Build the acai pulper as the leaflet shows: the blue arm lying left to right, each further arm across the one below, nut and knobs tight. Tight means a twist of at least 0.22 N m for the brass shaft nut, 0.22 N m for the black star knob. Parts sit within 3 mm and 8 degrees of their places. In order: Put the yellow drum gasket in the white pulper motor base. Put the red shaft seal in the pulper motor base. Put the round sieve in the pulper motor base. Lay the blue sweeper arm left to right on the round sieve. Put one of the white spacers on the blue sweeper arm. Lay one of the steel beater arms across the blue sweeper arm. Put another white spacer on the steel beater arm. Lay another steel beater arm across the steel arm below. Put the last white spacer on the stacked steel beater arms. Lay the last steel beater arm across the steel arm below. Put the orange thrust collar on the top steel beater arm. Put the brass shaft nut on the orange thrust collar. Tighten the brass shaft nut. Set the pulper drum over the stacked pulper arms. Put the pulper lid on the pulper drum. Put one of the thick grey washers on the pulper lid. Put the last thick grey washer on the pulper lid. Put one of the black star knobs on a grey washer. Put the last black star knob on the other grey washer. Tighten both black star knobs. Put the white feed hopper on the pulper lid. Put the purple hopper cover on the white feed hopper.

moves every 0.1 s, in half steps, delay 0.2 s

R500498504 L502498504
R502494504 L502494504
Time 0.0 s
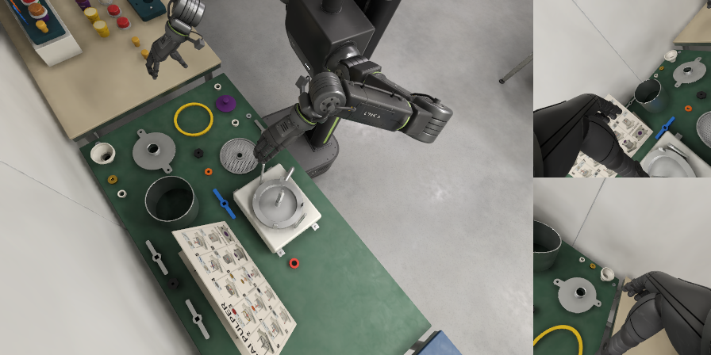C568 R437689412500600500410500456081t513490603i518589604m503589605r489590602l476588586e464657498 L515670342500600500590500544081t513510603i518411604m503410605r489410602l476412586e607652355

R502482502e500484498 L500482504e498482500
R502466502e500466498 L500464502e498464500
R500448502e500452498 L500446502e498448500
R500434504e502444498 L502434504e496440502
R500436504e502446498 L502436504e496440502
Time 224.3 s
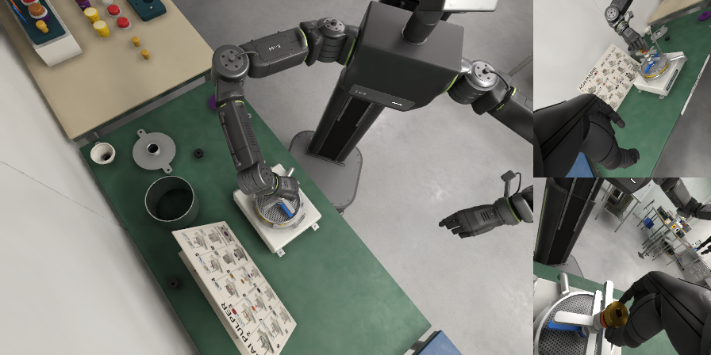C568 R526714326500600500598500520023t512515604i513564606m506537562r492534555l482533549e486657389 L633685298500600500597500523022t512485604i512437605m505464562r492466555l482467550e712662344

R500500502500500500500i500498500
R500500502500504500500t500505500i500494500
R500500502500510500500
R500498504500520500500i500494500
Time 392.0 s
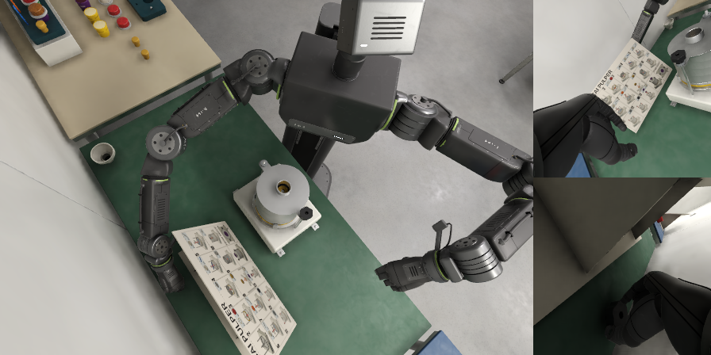C568 R441763261475594477568500427020t513516604i512561605m505537555r492534550l482534545e443684351 L584684267500600500597500524012t513478605i513443605m505463562r491466555l482468550e665651316

R472468565m500501498r500501498l500501498
R477468580
R488470585
R493472581e466460565
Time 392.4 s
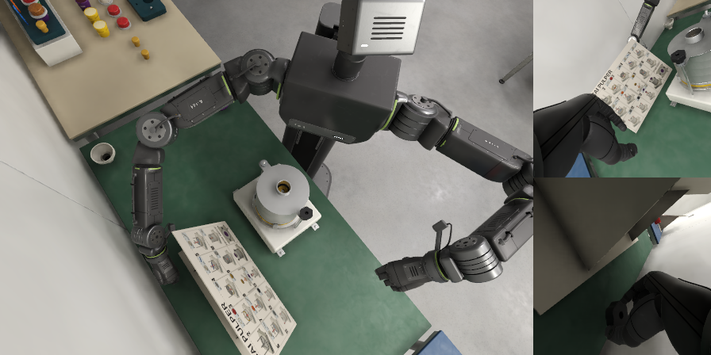C568 R437757270474594477568500427020t513516604i512561605m505538553r492535548l482535543e436678360 L584684267500600500597500524012t513478605i513443605m505463562r491466555l482468550e665651316

R498476566r499501499
R499482552
R501488532
hold
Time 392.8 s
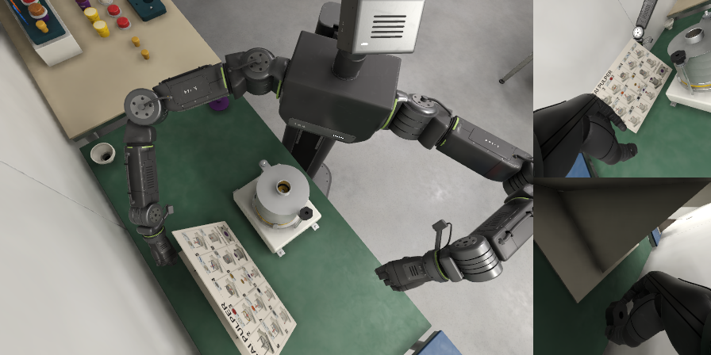C568 R436753281474594476568500427020t513516604i512561605m505538553r492535547l482535543e432673369 L584684267500600500597500524012t513478605i513443605m505463562r491466555l482468550e665651316

hold
hold
hold
B497498500
B487494499
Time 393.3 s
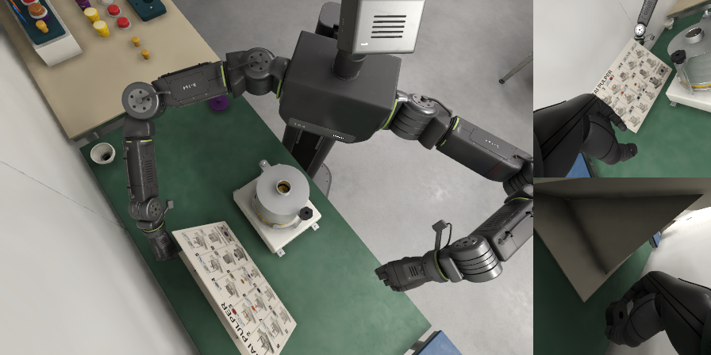C568 R436753283475594477568500427020t513516604i512561605m505538553r491536547l482535543e431671372 L584684267500600500597500524012t513478605i513443605m505463562r491466555l482468550e665651315

R501498506 B474488499
B462482498
B453477498
B447474498
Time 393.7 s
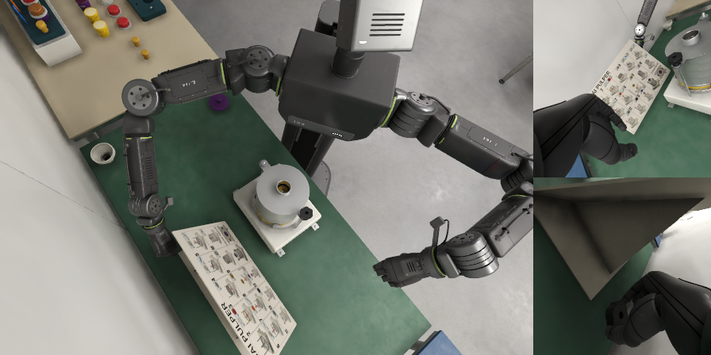C568 R435753288475594478568501426020t513516604i512561605m505538553r491536547l482535543e429671379 L583685271500600501597500523012t513478605i513443605m505463562r491466555l482468550e665651321

B446473498
B449475498
Rt500518496r500501500 B456479498
B466484498
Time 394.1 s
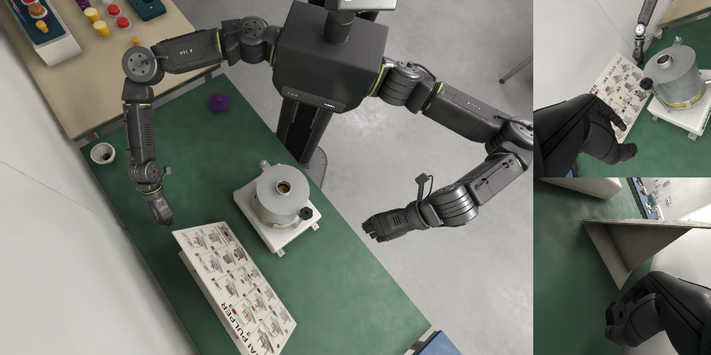C568 R429752318475594477567500426020t513516604i512561605m505538553r491536547l482535543e424671409 L578684300500600500597500523012t513478605i513443605m505463562r491466555l482468550e659651350

B479490499
hold
hold
hold
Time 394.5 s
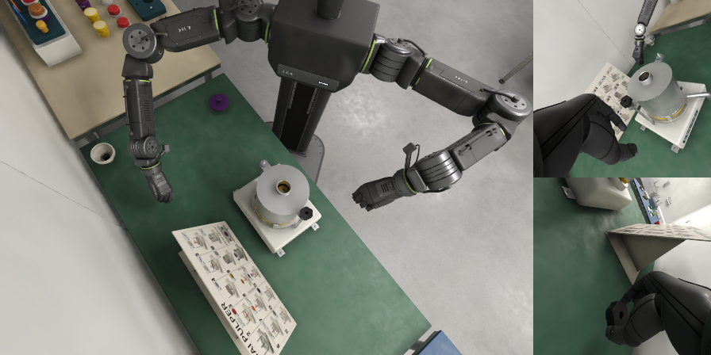C568 R427752332475594477567500426020t512517604i512561605m505538553r491536547l482535543e423671419 L575684314500600500597500522012t513478605i513443605m505463562r491466555l482468550e657651360

hold
hold
hold
hold
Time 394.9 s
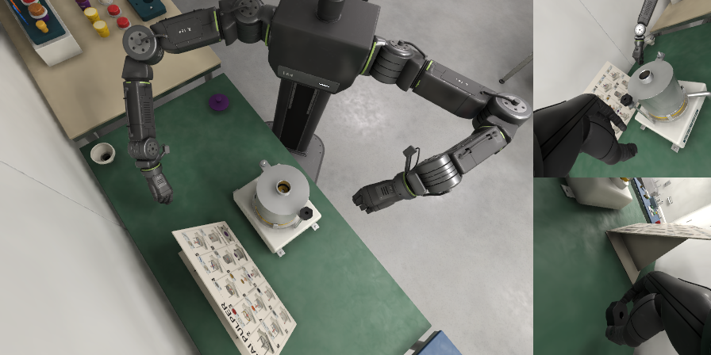C568 R427753330475594477567500426020t512517604i512561605m505538553r491536547l482535543e423671420 L575685312500600501597500522012t513478605i513443605m505463562r491466555l482468550e657651360

hold
R518486502500496500500
R537468509500492500500
R562446515500486500500
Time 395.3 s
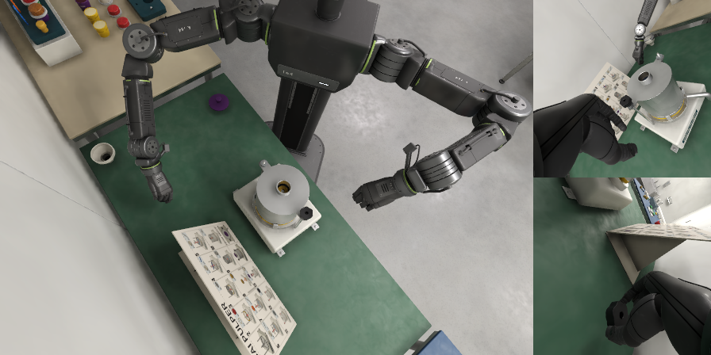C568 R427753331475594477567500426020t512517604i512561605m505538553r491536547l482535543e423671420 L575684313500600500597500522012t513478605i513443605m505463562r491466555l482468550e657651360

R580432519500482500500
R594422520500480500500
R600416519500478500500e495458512
R602414519500476500500e497460508 Le498498498
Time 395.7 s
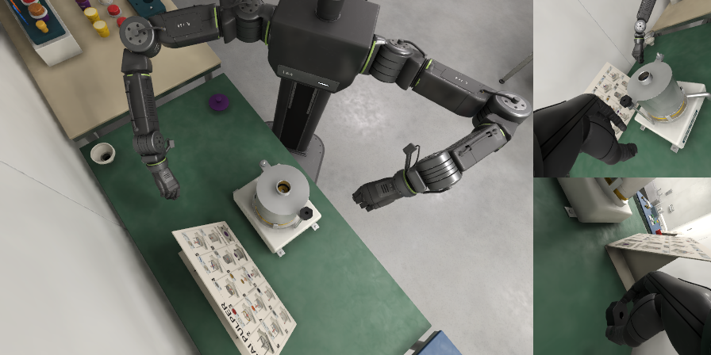C568 R437744333476594475573500432020t512517604i512561605m505538553r491536547l482535543e421665423 L575684313500600500597500522012t513478605i513443605m505463562r491466555l482468550e657651360

R604414521502476500500
R604414521502476498500
R604414521502476498500
R604414521500476498500
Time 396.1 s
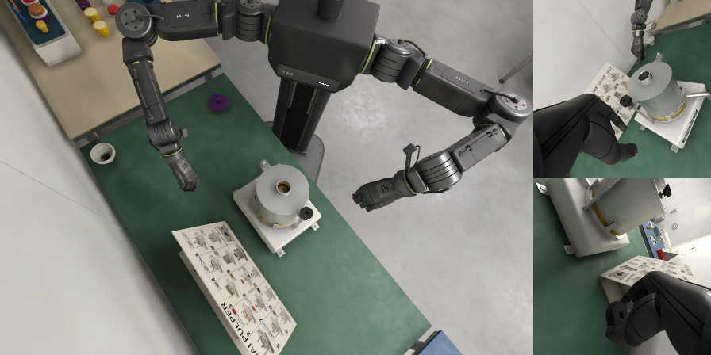C568 R455730336479594472581501442020t512517604i512561605m505538553r491536547l482535543e421658425 L575684313500600500597500522012t513478605i513443605m505463562r491466555l482468550e657651360

R604414521500476500500
R604414521500476500500e510462473
R604414519500476500500e513458465
R602416521500476498500e517454462
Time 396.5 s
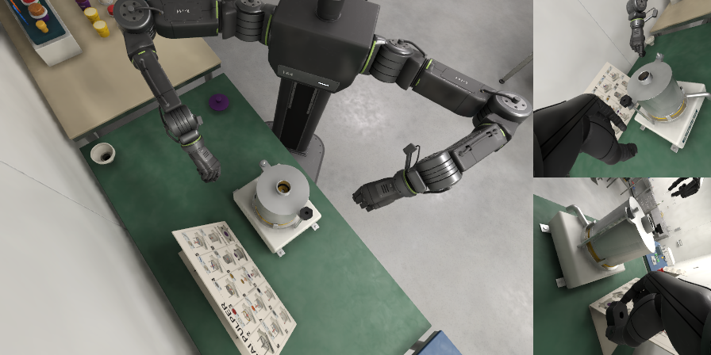C568 R470717339483594470588500452020t512517604i512561605m505538553r491536547l482535543e421655424 L575684313500600500597500522012t513478605i513443605m505463562r491466555l482468550e657651360

R602416521502476498500e518456458
R602416521502476498500e524452454
R604420521500476500500
R606442521500476500500
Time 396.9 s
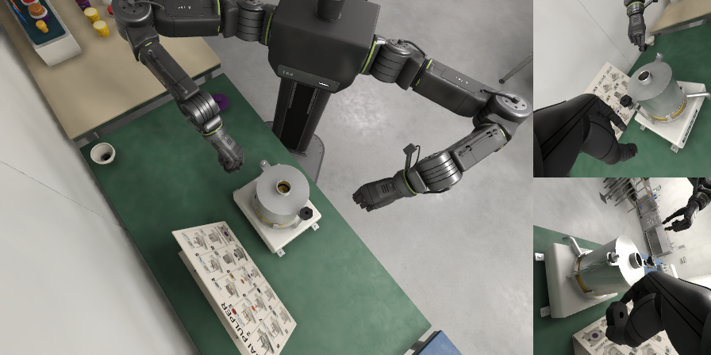C568 R488702342488594468594500465020t512517604i512561605m505538553r491536547l482535543e424647418 L575684313500600500597500522012t513478605i513443605m505463562r491466555l482468550e657651360

R604470521500476500500
R576510515500480498500
R543540510500484498500
R517540507500490498500
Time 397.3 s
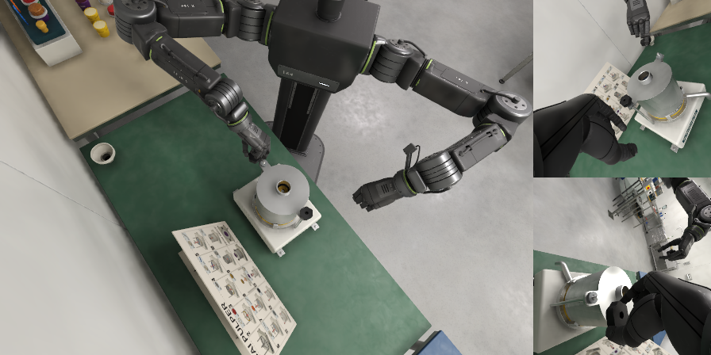C568 R508692345492594467598501480020t512517604i512561605m505538553r491536547l482535543e430639406 L575684313500600500597500522012t513478605i513443605m505463562r491466555l482468550e657651360

hold
hold
hold
hold
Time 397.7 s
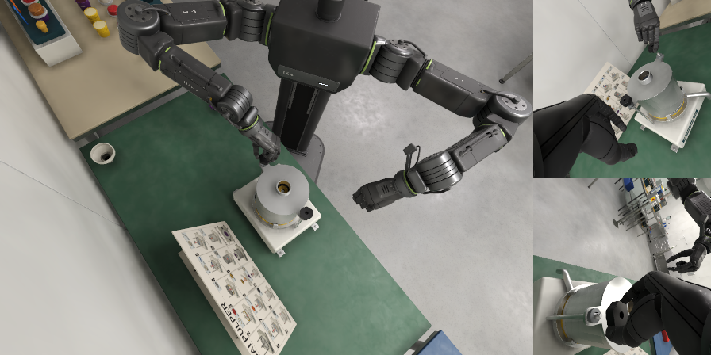C568 R512697346495594466599500485020t512517604i512561605m505538553r491536547l482535543e431642404 L575684313500600500597500522012t513478605i513443605m505463562r491466555l482468550e657651360

R496510504
R493520507
R495526509e496510500
R497526506e498506498
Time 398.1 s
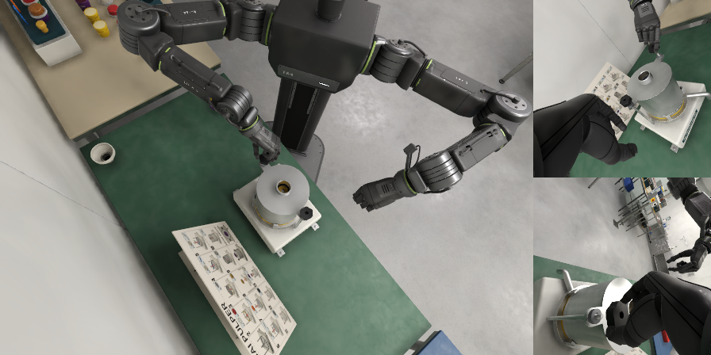C568 R512698346495594466599500486020t512517604i512561605m505538553r491536547l482535543e431642404 L575684313500600500597500522012t513478605i513443605m505463562r491466555l482468550e657651360

hold
hold
R500502502
hold
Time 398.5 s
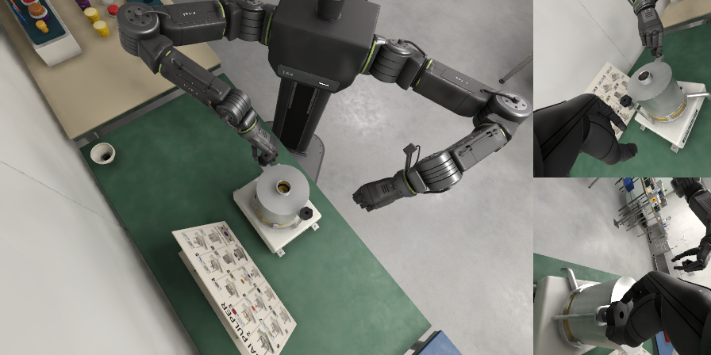C568 R511702347495594466599500485020t512517604i512561605m505538553r491536547l482535543e430643404 L575684313500600500597500522012t513478605i513443605m505463562r491466555l482468550e657651360

hold
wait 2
Rt501509498i501491498 L494482503t500506500i500494501
Rt500501500i500500501 L482468500t500512500i500489501
Rt500499500i500501500 L453474494t500512500i500489500
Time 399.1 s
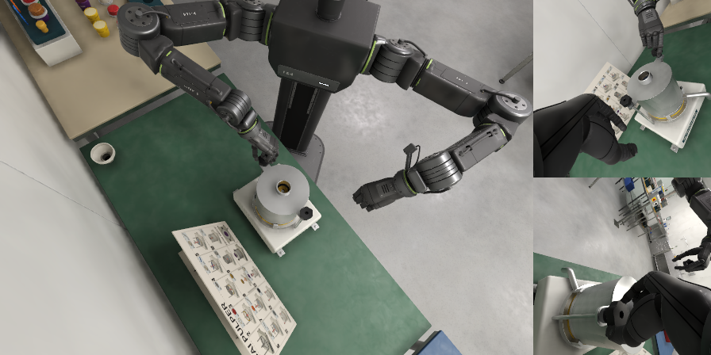C568 R511703347495594466599500485020t512517604i512561605m505538553r491536547l482535543e430643404 L575684313500600500597500522012t513478605i513443605m505463562r491466555l482468550e657651360

R498500502t500499500i500502500 L425494489
Rt500498500 L404520485
R498500500502500500500t500497500i500502500 L394538483
R500500498512500497500t500495500i500505500m500499504r500498502l500499503 L394552483i500499500
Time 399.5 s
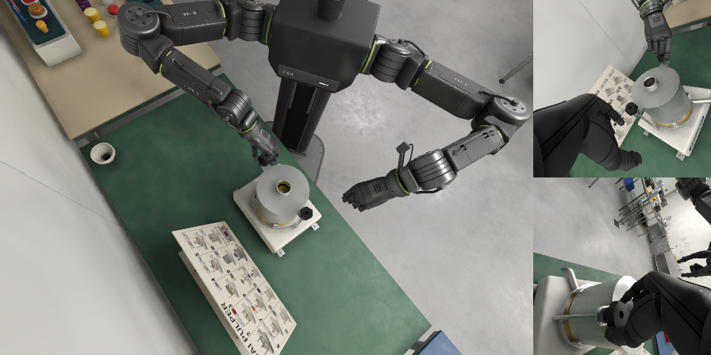C568 R511703347495594466599500485024t512515604i512564605m505538553r491536547l482535543e430643404 L565682311500600500597500522030t513490605i513432605m505463562r491466555l482468550e650647353

R502498496526500496500t500496500i500505500m500498506r500499502 L398560485e425500445
R502498496534500495500i501503500m500498506r500498505l501498505 L410568486e429506452
R502496496538500495500m500500505r500500504l500500503 L425572489e436512460
R504498496538500495500m500501504r500499503 L449568495
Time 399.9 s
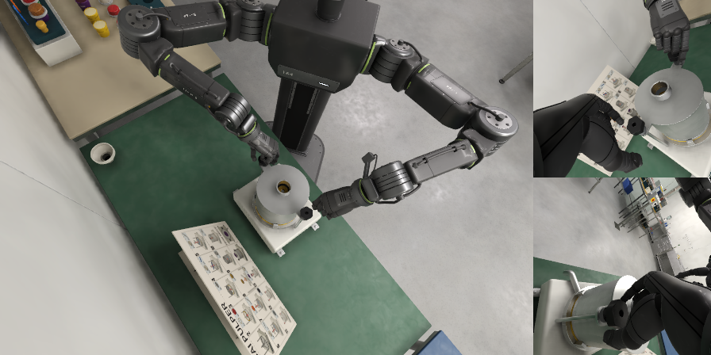C568 R511703346496597477599500485029t512510604i512568605m505536558r491535550l482534546e432644401 L547691308500600501597499522031t513491605i513431605m505463562r491466555l482468550e637647343

R503496494536498495500r500500502l500500501 L472558499498498502500
R504498498526486496500m500500502r500500502l500500501 L490536501498486502500
R502498500514472497500r500500502 L498518502498472500500
R502498502504460500500l500500501 L500504504500460500500
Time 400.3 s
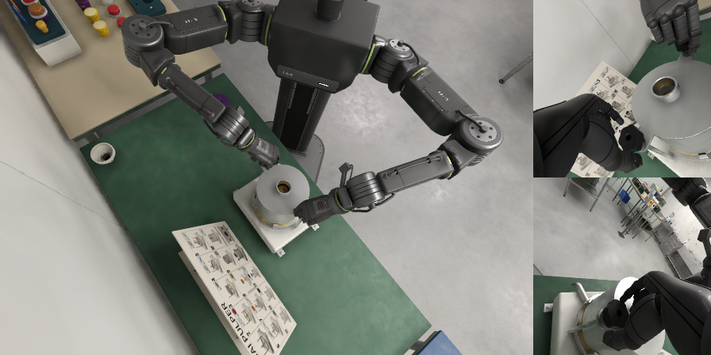C568 R511703346499600496599501486030t512510604i513568605m505537562r491534553l481534548e434646397 L541701306500600500597500523031t513491605i513431605m505463562r491466555l482468550e632649340

R500498502500456500500r500500501e518514472 L500498502500454500500
R500498502500452500500 L500498502500436500500
R500500502500450500500 L500498502500416500500
R500500502500462500500 L500500502500402500500e467472491
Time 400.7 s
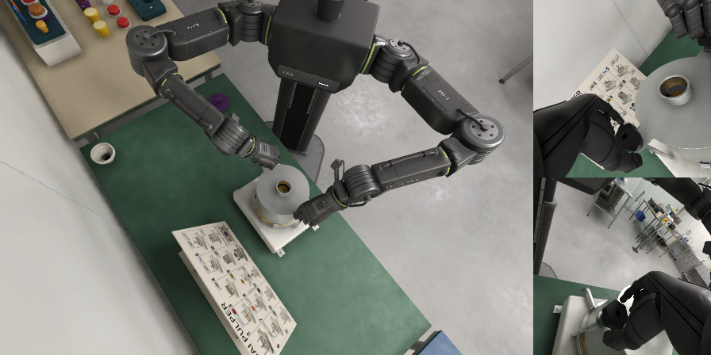C568 R511702346500600500600500509030t512510604i513568605m505536562r491534555l481534549e436649393 L541702306500600501589500545031t513491605i513431605m505463562r491466555l482468550e632648340

L498498502498396500500
L498498502498394500500
L498496502498400500500e424462483
L498496502498428500500
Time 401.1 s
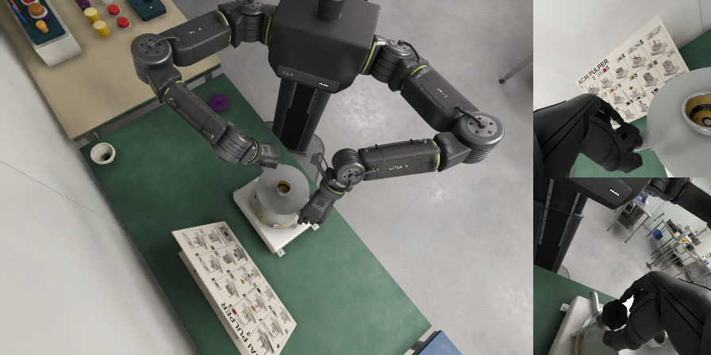C568 R512702346500600500596500529030t512510604i513568605m505536562r491534555l481534549e439651389 L541703306500600501545499589031t513491605i513431605m505463562r491466555l482468550e625643338

L500496502498462498500
hold
hold
hold
